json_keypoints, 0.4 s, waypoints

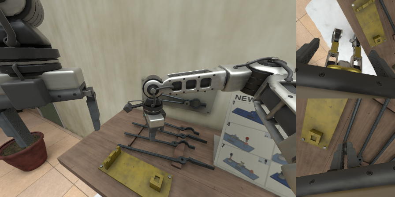R 397 -150 951, 0 0 -100, 99 -12 0, 8. L 333 74 1109, 0 0 -100, 0 -100 0, 110. Base. Camera 126 -32 1254, 85 -32 -42, -35 -94 0
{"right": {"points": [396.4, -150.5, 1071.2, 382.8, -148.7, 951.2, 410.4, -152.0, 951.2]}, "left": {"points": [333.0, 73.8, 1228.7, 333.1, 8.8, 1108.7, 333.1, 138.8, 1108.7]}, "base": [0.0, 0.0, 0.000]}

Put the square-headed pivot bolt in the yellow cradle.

{"right": {"points": [324.4, -134.9, 1046.1, 313.9, -133.8, 926.2, 333.9, -135.3, 926.1]}, "left": {"points": [333.2, 73.8, 1228.6, 333.3, 8.8, 1108.7, 333.2, 138.8, 1108.6]}, "base": [0.1, 0.0, 0.000]}
